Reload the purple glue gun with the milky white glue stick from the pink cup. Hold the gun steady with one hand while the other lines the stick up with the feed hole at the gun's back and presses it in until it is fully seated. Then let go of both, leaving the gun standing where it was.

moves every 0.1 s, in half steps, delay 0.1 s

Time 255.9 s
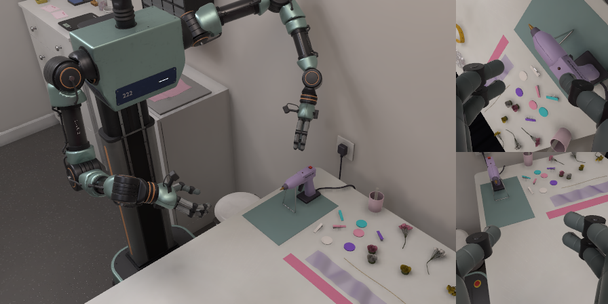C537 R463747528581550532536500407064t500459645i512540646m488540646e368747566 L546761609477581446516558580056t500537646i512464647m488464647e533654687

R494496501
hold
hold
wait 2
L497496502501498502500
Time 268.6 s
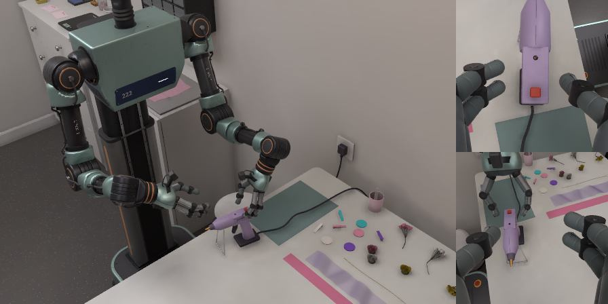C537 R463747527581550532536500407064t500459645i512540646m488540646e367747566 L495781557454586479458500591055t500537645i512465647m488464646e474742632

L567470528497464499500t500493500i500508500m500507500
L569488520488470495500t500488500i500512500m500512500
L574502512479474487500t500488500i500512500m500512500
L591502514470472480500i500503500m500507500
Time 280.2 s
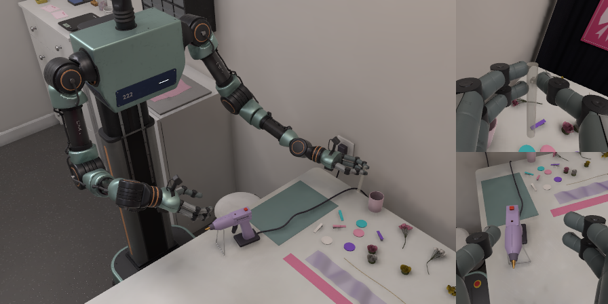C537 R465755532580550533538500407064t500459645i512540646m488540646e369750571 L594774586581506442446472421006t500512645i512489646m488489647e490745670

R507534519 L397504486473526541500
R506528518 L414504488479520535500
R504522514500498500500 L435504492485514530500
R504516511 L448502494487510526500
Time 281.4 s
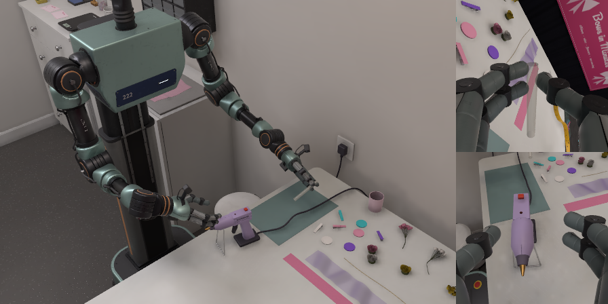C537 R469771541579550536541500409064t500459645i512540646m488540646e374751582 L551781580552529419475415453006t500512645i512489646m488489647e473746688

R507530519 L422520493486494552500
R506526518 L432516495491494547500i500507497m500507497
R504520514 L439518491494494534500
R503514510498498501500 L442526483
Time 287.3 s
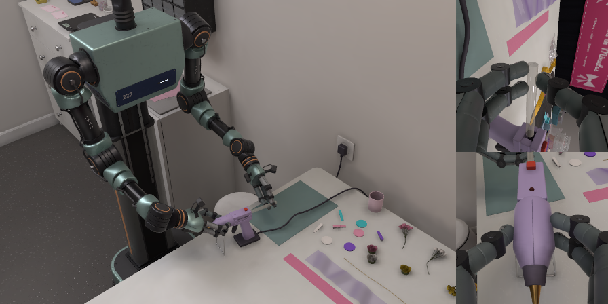C537 R476792549578550538544500410034t500475645i512526646m488527646e380750588 L518792570539540417515409463006t500512645i512489646m488489647e447749680

L492498498
L492498498
L489498497
L489498497
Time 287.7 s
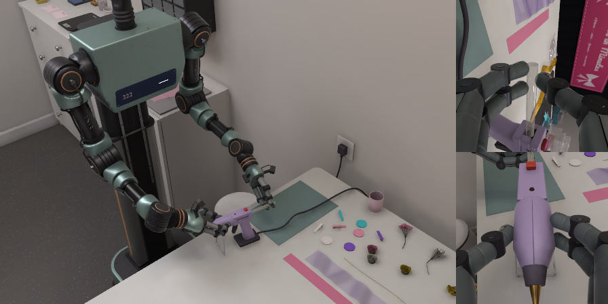C537 R476792549578550538544500410034t500475645i512526646m488527646e380750588 L517792570539540417515409463006t500512645i512489646m488489647e446749679

L488498495
L488498495
L488498495
L486498496
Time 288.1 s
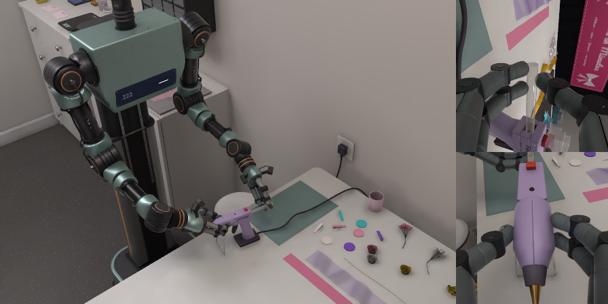C537 R476792549578550538544500410035t500475645i512526646m488527646e380750588 L515792569539540417515409463006t500512645i512489646m488489647e444749678

L486498496
L486498496
L488498495
L488498495
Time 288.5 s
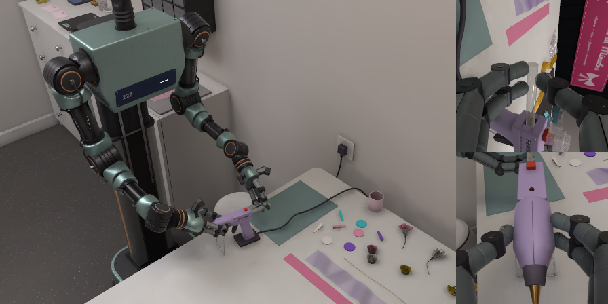C537 R476792549578550538544500410035t500475645i512526646m488527646e380750588 L512792568539540417515409463006t500512645i512489646m488489647e441749676

L488498495
L486498496
L486498496
L488498495
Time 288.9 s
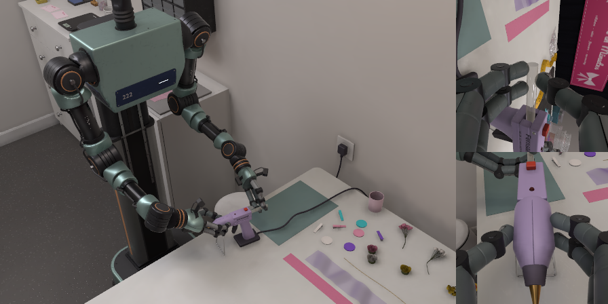C537 R476792549578550538544500410035t500475645i512526646m488527646e380750588 L510792567539540417515409463006t500512645i512489646m488489647e439749675

L488498495
L488498495
L486498496
L486498496
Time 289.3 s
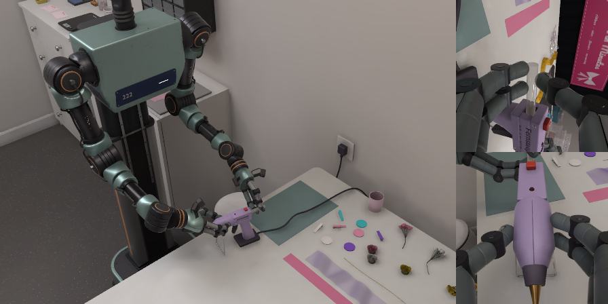C537 R476792549578550538544500410035t500475645i512526646m488527646e380750588 L508792566539540417515409463006t500512645i512489646m488489647e436748674

L488498495
L492498498
hold
hold
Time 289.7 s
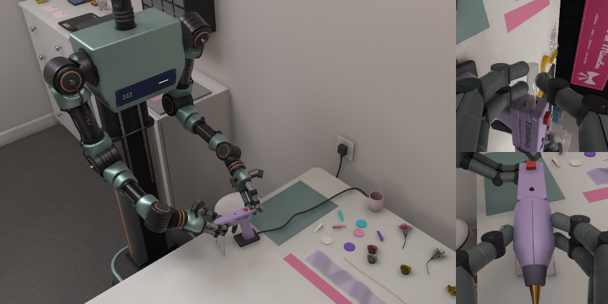C537 R476792549578550538544500410035t500475645i512526646m488527646e380750588 L506792565539540417515409462006t500512645i512489646m488489647e434748672

hold
Lt500494498i500505498m500505498
Lt500501500i500501500m500501500
Lt500501500i500498500m500498500
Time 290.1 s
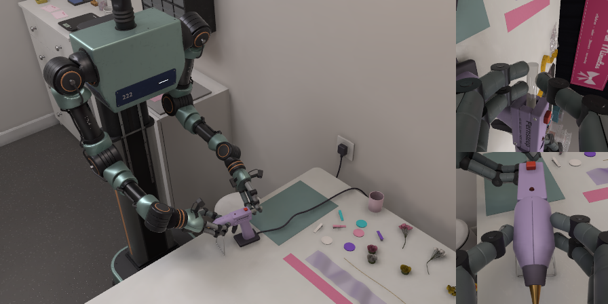C537 R476792549578550538544500410035t500475645i512526646m488527646e380750588 L505792565539540417515409463006t500512645i512489646m488489647e434748672

Lt500502500i500497500m500497500
Lt500503500i500496500m500496500
Lt500508500i500492500m500491500
Lt500512500i500488500m500487500
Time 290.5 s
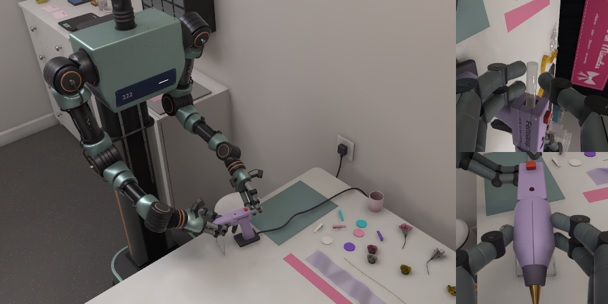C537 R476792549578550538544500410035t500475645i512526646m488527646e380750588 L505792565539540417515409463013t500516645i512485646m488486647e434748672

hold
hold
hold
hold
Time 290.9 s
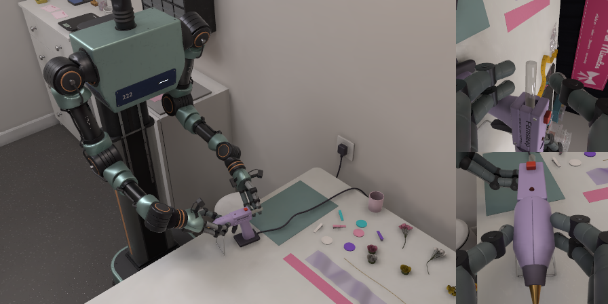C537 R476792549578550538544500410035t500475645i512526646m488527646e380750588 L505792565539540417515409463036t500527645i512474646m488474647e434748672

hold
L505498504
L515498510
L524498514
L529498518
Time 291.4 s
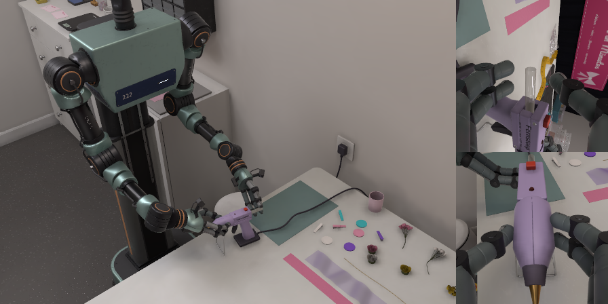C537 R476792549578550538544500410035t500475645i512526646m488527646e380750588 L508792566539540417515409463036t500527645i512474646m488473647e436748673

L531496517
L530490512
L526484505
L518478499
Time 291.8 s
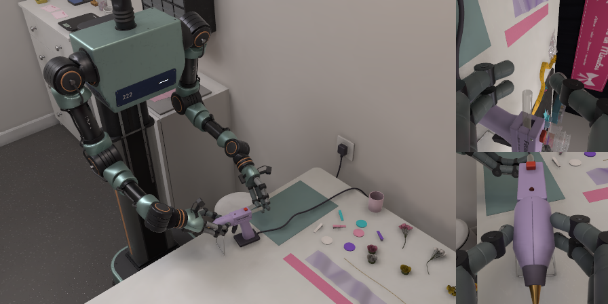C537 R476792549578550538544500410034t500475645i512526646m488527646e380750588 L514791568538540417515409463036t500527645i512474646m488473647e442749677

L510476494
L502478492
L496484493
L492490493
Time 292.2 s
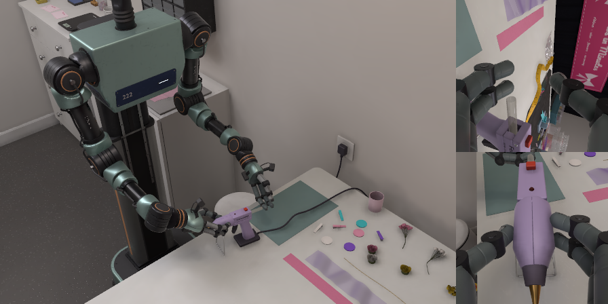C537 R476792549578550538544500410034t500475645i512526646m488527646e380750588 L516787567538540417515409463036t500527645i512474646m488473647e445750677

L488496495
L486498496
L485498495
L485498495
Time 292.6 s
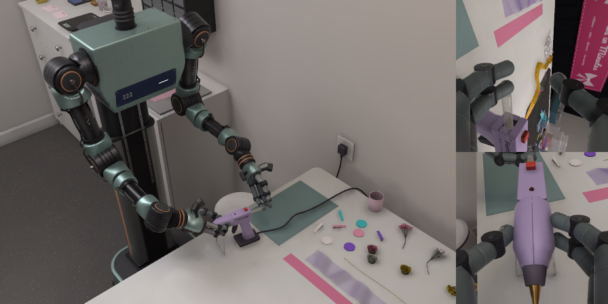C537 R476792549578550538544500410034t500475645i512526646m488527646e380750588 L514786566539540417515409463036t500527645i512474646m488473647e442749676

L485498495
L486498496
L489498497
L492498498
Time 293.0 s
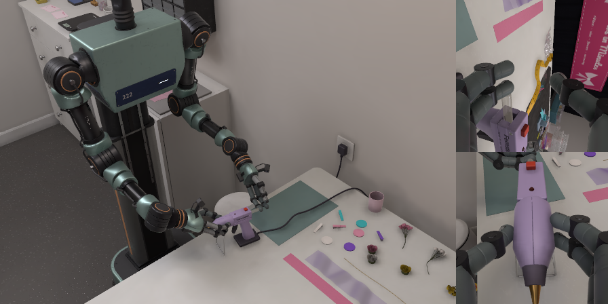C537 R476792549578550538544500410034t500475645i512526646m488527646e380750588 L511786565539540417515409462036t500527645i512474646m488474647e439749674

Lm500501499
hold
hold
Rt500506499i500495499m500495499 L507498505
